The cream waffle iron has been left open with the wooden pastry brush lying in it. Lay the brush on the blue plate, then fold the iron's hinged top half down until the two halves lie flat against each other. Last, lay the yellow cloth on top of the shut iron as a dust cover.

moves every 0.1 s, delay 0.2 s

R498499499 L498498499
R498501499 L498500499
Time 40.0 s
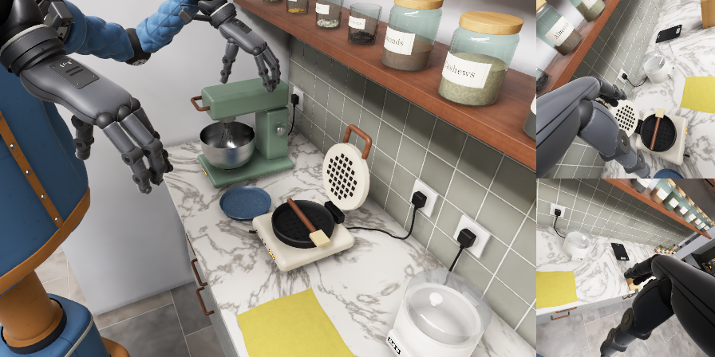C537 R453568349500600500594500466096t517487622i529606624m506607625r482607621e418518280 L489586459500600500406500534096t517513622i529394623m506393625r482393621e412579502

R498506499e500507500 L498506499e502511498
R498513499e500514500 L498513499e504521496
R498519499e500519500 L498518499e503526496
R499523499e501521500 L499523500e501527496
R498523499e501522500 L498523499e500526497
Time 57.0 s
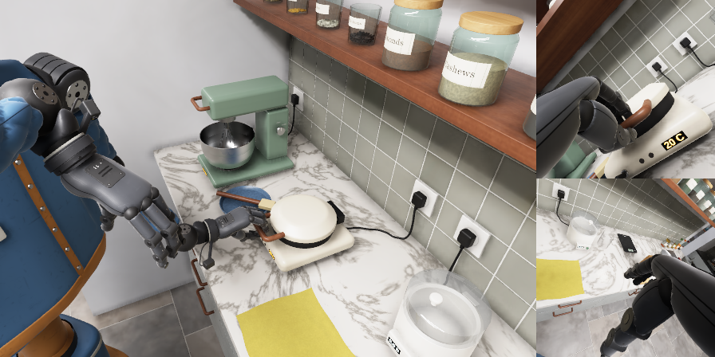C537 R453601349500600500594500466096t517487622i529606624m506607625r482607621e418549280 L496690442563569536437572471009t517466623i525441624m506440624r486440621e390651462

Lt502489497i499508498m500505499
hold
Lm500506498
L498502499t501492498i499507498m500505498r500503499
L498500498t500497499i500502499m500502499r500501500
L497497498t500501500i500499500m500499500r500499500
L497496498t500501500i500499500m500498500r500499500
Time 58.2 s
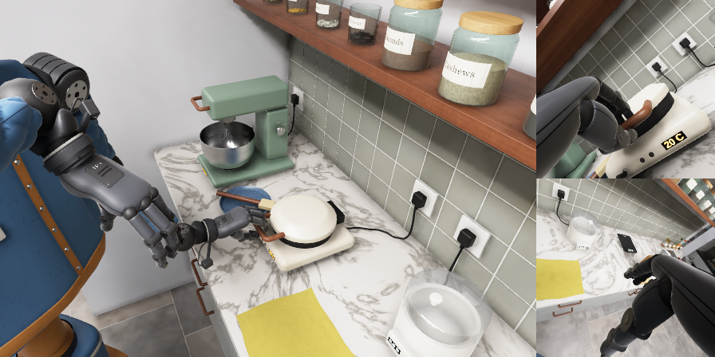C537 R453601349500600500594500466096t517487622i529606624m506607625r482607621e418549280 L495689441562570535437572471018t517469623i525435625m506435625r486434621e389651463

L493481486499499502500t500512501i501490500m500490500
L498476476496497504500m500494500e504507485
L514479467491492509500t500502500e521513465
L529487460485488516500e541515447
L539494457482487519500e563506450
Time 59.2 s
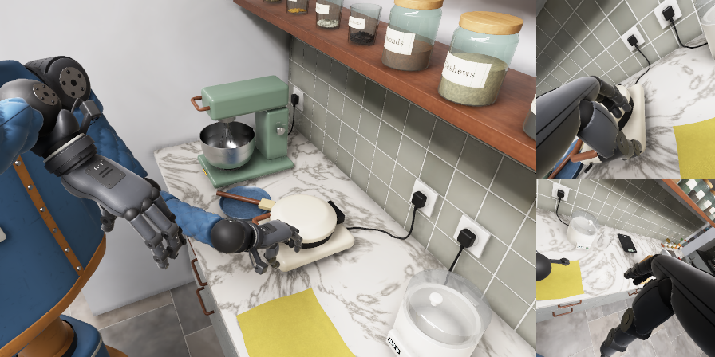C537 R454601349499600500594501466096t517487622i529606624m506607625r482607621e418550280 L515681410519597516430524433048t516485623i526421625m506421625r485421621e421652435

L515538483492495507500
L506544493
L501539499
L499528501
L498514501
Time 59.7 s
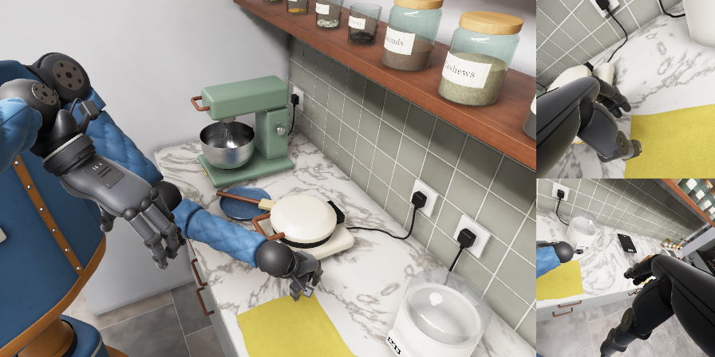C537 R453601349500600500594500466096t517487622i529606624m506607625r482607621e418549280 L524701399501600502436502423048t516485623i526421625m506421625r485421621e439641417

hold
L499499500500500500500
hold
hold
hold
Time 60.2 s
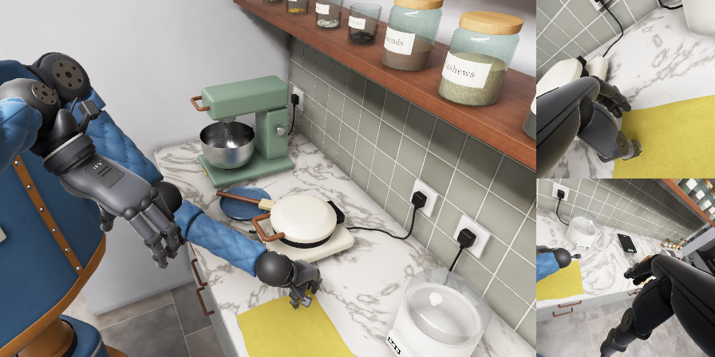C537 R453601349500600500594500466096t517487622i529606624m506607625r482607621e418549280 L524705399501600502436502423048t516485623i526421625m506421625r485421621e439641416

L498498501
L498503501
L499511501
L499514500
L499510499
L499504499
hold
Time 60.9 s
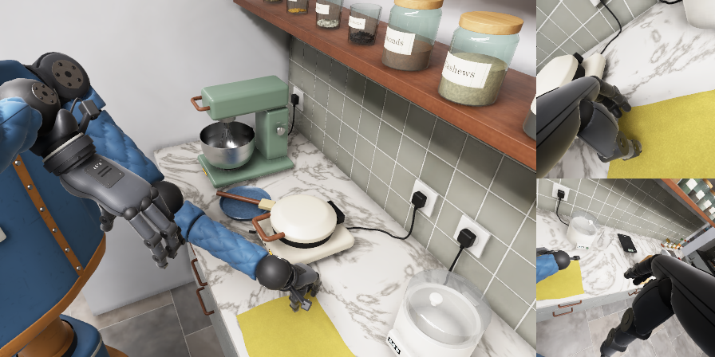C537 R453601349500600500594500466096t517487622i529606624m506607625r482607621e418549280 L524710399501600502436502423048t516485623i526421625m506421625r485421621e440640415

L498500501
L498500501
hold
Lt501501501
L498501501
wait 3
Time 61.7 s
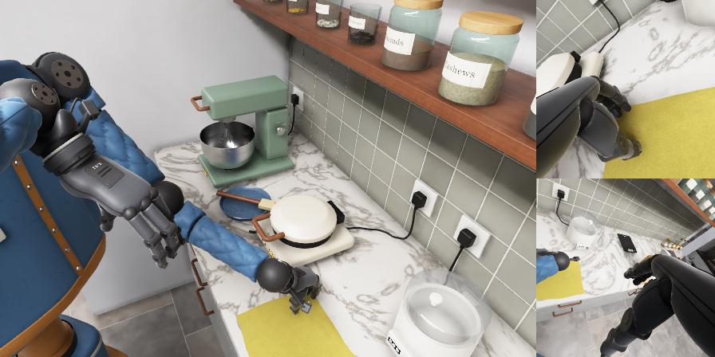C537 R453601349500600500594500466096t517487622i529606624m506607625r482607621e418549280 L525711399501600501436502423048t516486624i526421625m506421625r485421621e441639415

hold
Lt502500500
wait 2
Lt501497500i500503500m500503500r500503500
Lt501495500i500505500m500505500r500506500
Li500505500m500505500
Lt500495500i500505500m500505500r501506499
Lt500495500i500505500m500505500r501506499
Lt500495500i500505500m500505500r500506500
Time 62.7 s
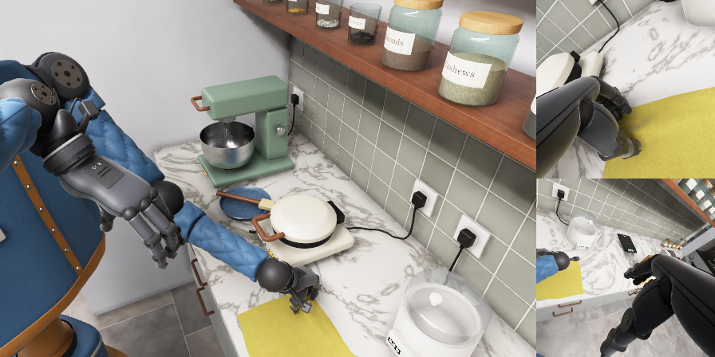C537 R453601349500600500594500466096t517487622i529606624m506607625r482607621e418550280 L525711399501600501436501423041t516484624i526426625m506426625r485427621e441639414

Lt501495500i499505500m500505500r500504500
Lt501494500i499505500m500505500r500505500
Lt501494500i499505500m500505500r500505500
Lt501494500i499506500m500505500r500505500
Lt500493500i499506500m500505500r500505500
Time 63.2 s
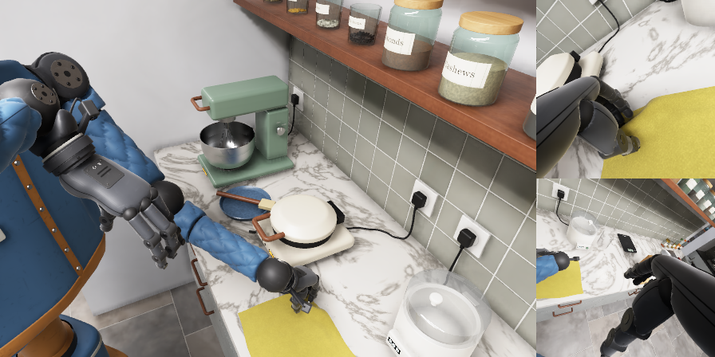C537 R453601349500600500594500466096t517487622i529606624m506607625r482607621e418550280 L525711399501600501436501423027t516478624i525435625m506434625r486436621e441639414

Lt500493500i499506500m500505500r500505500
Lt500493500i499506500m500505500r500505500
Lt501493500i499506500m500506500r500505500
Lt501492500i499507500m500506500r500505500
Lt501492499i499507499m500506499r500505500
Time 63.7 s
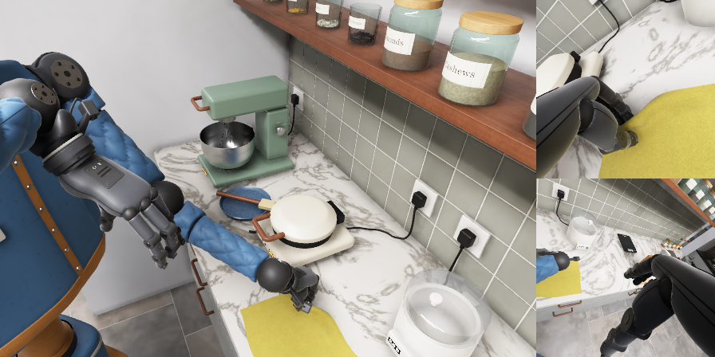C537 R453601349500600500594500466096t517487622i529606624m506607625r482607621e418549280 L525711399501600501436502423011t516470624i524444625m506442625r487444621e441639414

Lt500492499i499507498m500506499r500505500
Lt500493500m500505500r500505500
Lt500499499m500505500r500504500
Lt501491497i500505498m500502499
Lt502479492i499512495m500505496
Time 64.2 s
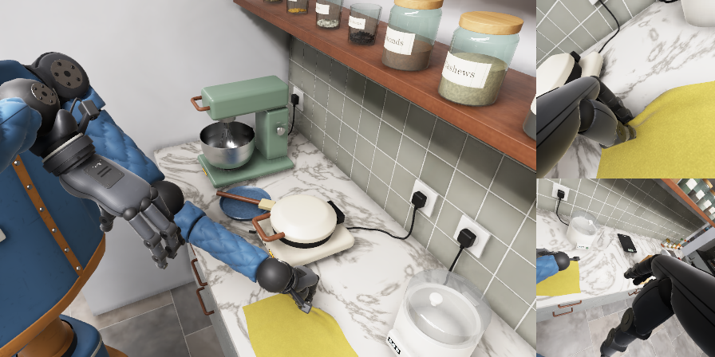C537 R453601349500600500594500466096t517487622i529606624m506607625r482607621e418549280 L525711398501600501436502423000t516464625i524449625m506450625r487451621e441639414

L497502501t504469487i499517492m500507495
Lt505468486i498519492m500508496
Lt505469486
hold
hold
L497493506
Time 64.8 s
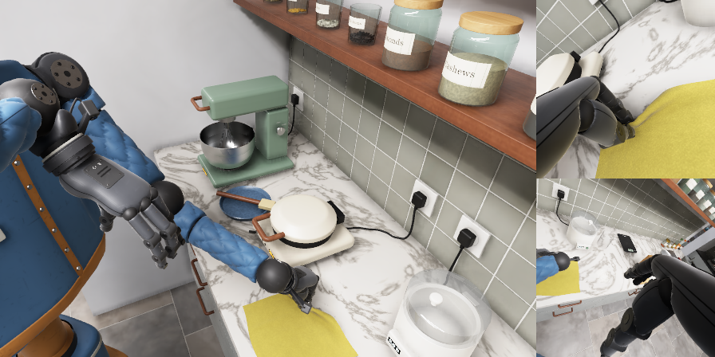C537 R453601349500600500594500466096t517487622i529606624m506607625r482607621e418549280 L525711398501600501436502423000t515463624i524450625m506450624r487452621e441639414

L497483512
L499473519
L499469525501500499500
L499468530e496506526
L499469531501500499500e499503528
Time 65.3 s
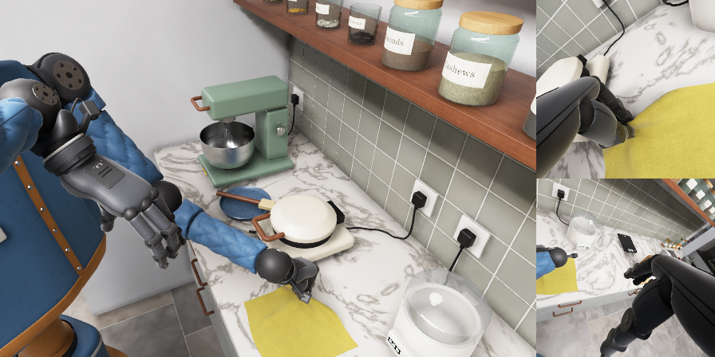C537 R453601349499600500594501466096t517487622i529606624m506607625r482607621e418549280 L524705403501600502436502423000t515462624i524450625m506450624r487452621e438642419

L500470531
L499471531502500500500
L499471533502500499500
L499474534502500499500
L499480537502500499500
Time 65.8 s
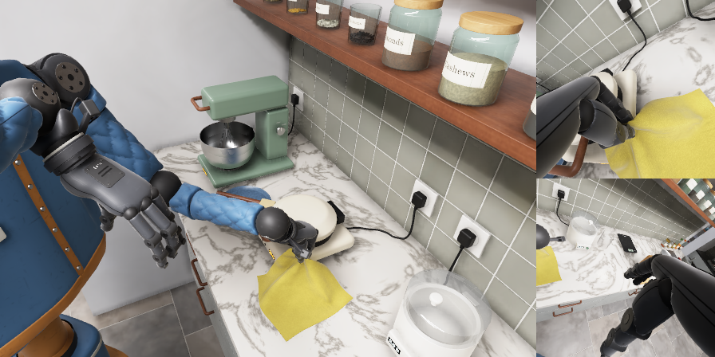C537 R453601349499600500594501466096t517487622i529606624m506607625r482607621e418549280 L525687422503600504436505423000t515462624i524450625m506450624r487452621e435645437

L499486539503500498500
L499492541503500498500
L499496542504500498500
L499498542504500497500e494497526
L499499541503499497500
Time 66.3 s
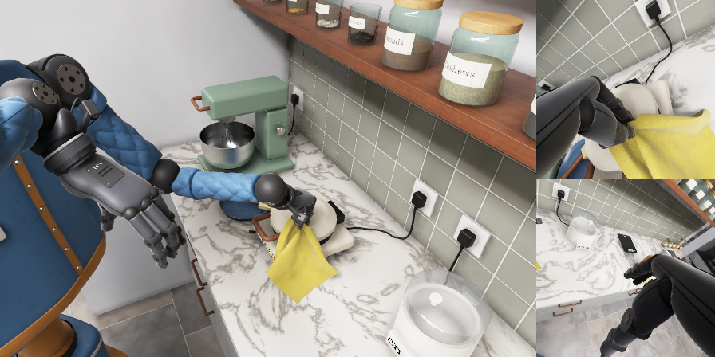C537 R453601349499600500594501466096t517487622i529606623m506607625r482607621e418549280 L526679444506599509436511424000t515462624i524450625m506450624r487452621e432644450

L499499542502499498500
L499499542
L499500541
L499501538
L499500530
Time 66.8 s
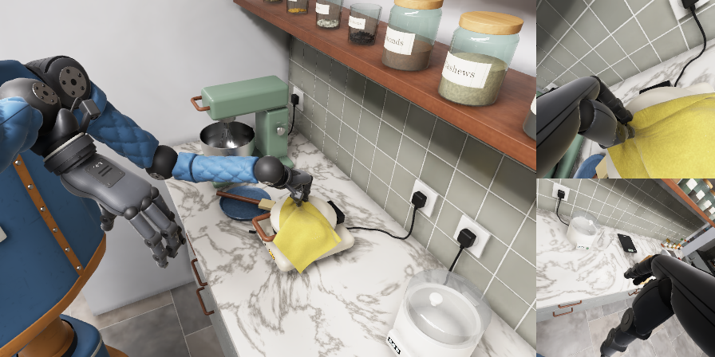C537 R453601349500600500594500466096t517487622i529606624m506607625r482607621e418550280 L526680468509599513437515424000t515463624i524450625m506450624r487452621e429642463

L499500521
L499500510
hold
L498497499
L498497499
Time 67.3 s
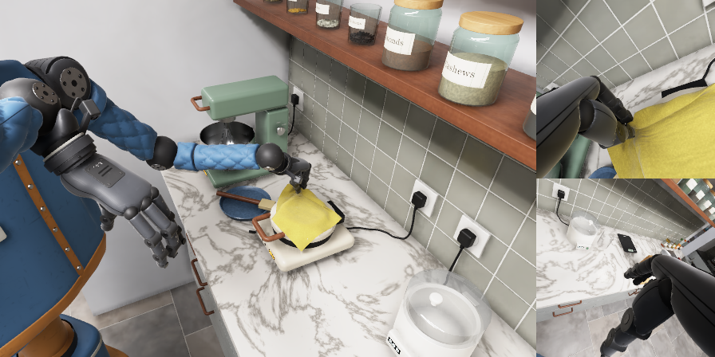C537 R453601349500600500594500466096t517487622i529606624m506607625r482607621e418550280 L527681480509599512437515424000t515463624i524450625m506450624r487452621e428640467

hold
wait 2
Lt505470487m500508496
L499497499t503483493i500504498m500498499r499491501
L499496499t502508500i501485501m500483501r498478502
L499496499t501524501i502474501m500471502r497470500
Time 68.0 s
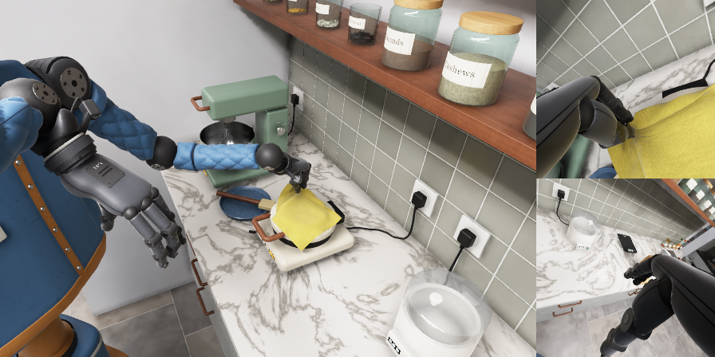C537 R453601349499600500594501466096t517487622i529606624m506607625r482607621e418550280 L527680480509599513437516424000t515462624i524450625m506450624r487452621e428640467

L498494500t501528501i503473499m500476500r498477499
L498491500t500518500m500486499r499489498
L498486499t500508499i501493499r500496499e503495505
L498478498t500501500
L493466497
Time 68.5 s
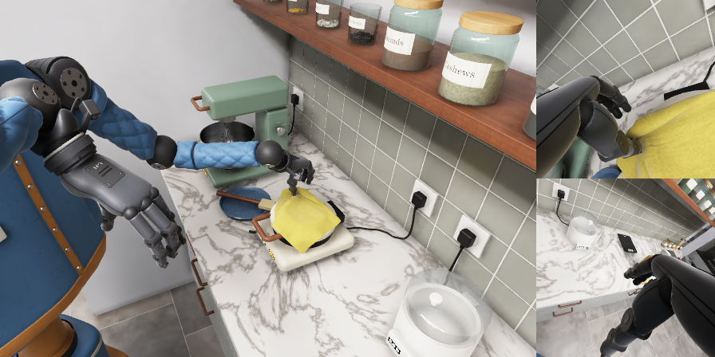C537 R453601349500600500594500466096t517487622i529606624m506607625r482607621e418549280 L527677480509599513437516424050t517487624i527420624m506420625r484420621e428639468

L486457495t500499500
L472457491
L460461486
L455468485
L457475486
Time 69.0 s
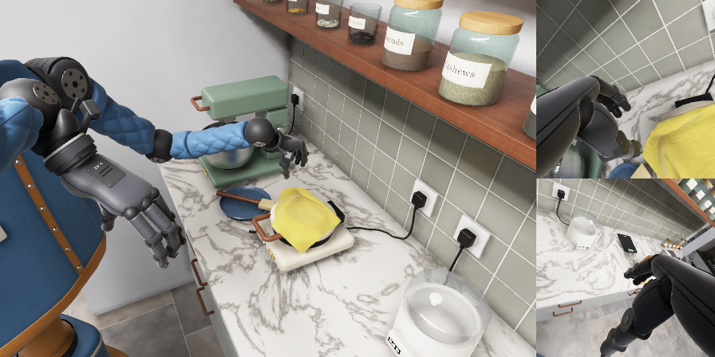C537 R453601349499600500594501466096t517487622i529606623m506607625r482607621e418549280 L518658477510599513437516424050t517486624i527420625m506420625r484420621e426638472

L467483488
L477488492e492500505
L488493496
hold
L498499499
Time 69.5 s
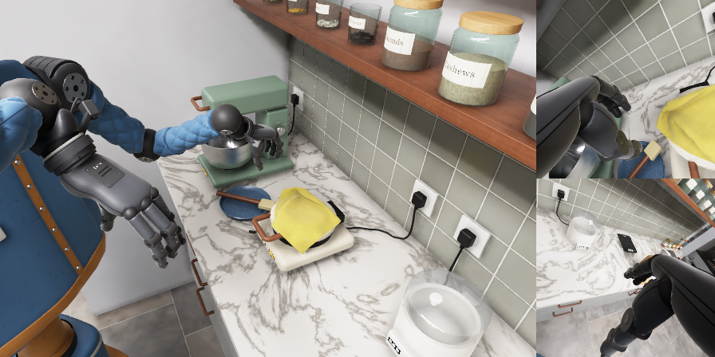C537 R453601349499600500594501466096t517487622i529606624m506607625r482607621e418550280 L501648471510599513437516424050t517486624i527420625m506420625r484420621e416640476

hold
hold
hold
hold
hold
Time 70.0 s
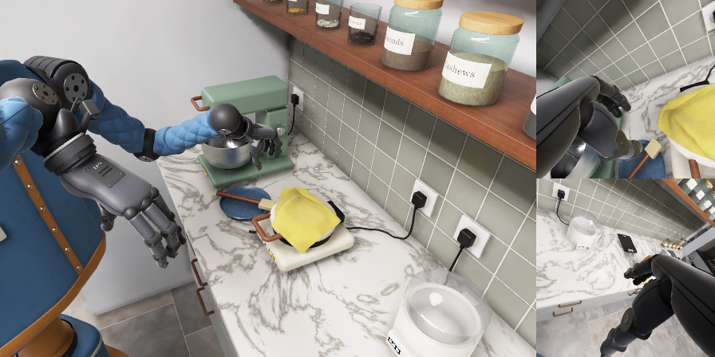C537 R453601349499600500594501466096t517487622i529606624m506607625r482607621e418550280 L500648471509599513437516424050t517486624i527420625m506420625r484420621e416640476

hold
hold
hold
hold
hold
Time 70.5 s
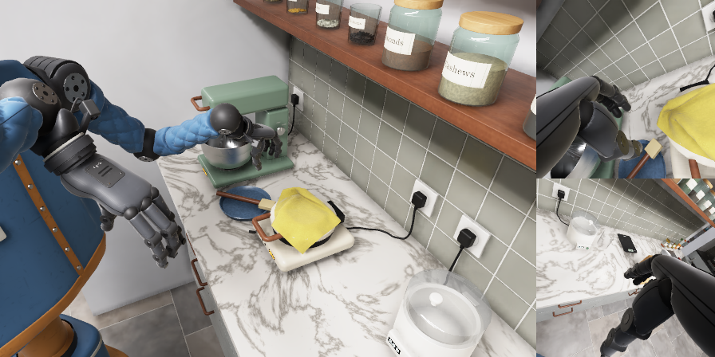C537 R453601349500600500594500466096t517487622i529606623m506607625r482607621e418550280 L500648471509599513437516424050t517486624i527420625m506420625r484420621e416640476

done
